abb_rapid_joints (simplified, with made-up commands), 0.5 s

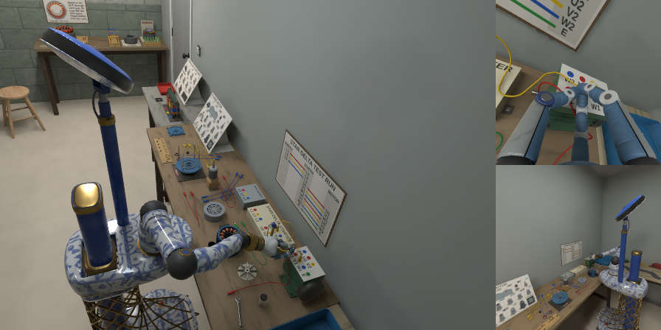R joints 89 74 72 126 8 -43 9, 597 -240 191, 92 -20 -35, -18 -98 7, 0, tips 0 -6 146, 9 0 147, 1 7 144. Torso joints 587. Base. Camera -45 -969 1302, 37 72 -59, 92 -38 11
MoveAbsJ [89.1,74.3,72.0,126.1,7.7,-42.5,8.6], v10, fine, tool0;
g_MoveTo 0.0;
Set_thumb [0.0,-5.8,145.6];
Set_index [9.3,-0.4,147.4];
Set_middle [1.4,6.6,144.4];
Set_torso [586.5];
Set_base [0.0,0.0,0.0];

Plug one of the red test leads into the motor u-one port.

MoveAbsJ [93.8,43.6,61.4,126.0,28.2,-2.1,4.4], v300, fine, tool0;
g_MoveTo 29.2;
Set_thumb [0.0,-22.7,146.3];
Set_index [20.0,10.7,146.2];
Set_middle [-19.5,11.3,146.2];
